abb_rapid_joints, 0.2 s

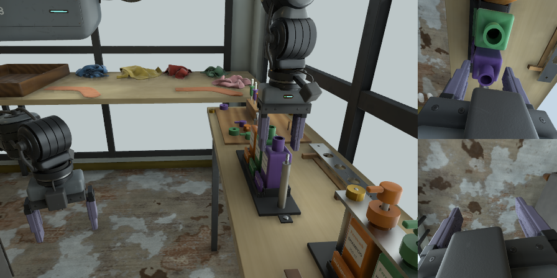R joints 7 -5 -37 91 0 -99 38, 391 24 750, 0 0 -100, 0 -100 0, 94. L joints 109 -4 129 90 53 19 -15, 495 461 921, 0 0 -100, 33 94 0, 58. Torso joints 419. Base. Camera 938 128 1163, -85 34 -40, 37 93 1
T_ROB_R: MoveAbsJ [6.8,-5.2,-37.2,90.7,-0.2,-99.3,37.7], vmax, fine, tool0;
T_ROB_R: g_MoveTo 94.0;
T_ROB_L: MoveAbsJ [109.3,-4.2,128.8,90.2,52.8,19.2,-15.0], vmax, fine, tool0;
T_ROB_L: g_MoveTo 58.0;
Set_torso [419.3];
Set_base [0.0,0.0,0.0];

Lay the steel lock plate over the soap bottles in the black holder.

T_ROB_L: MoveAbsJ [109.9,-4.5,128.4,90.5,53.2,19.6,-15.1], vmax, fine, tool0;
Set_base [0.1,-0.1,0.0];
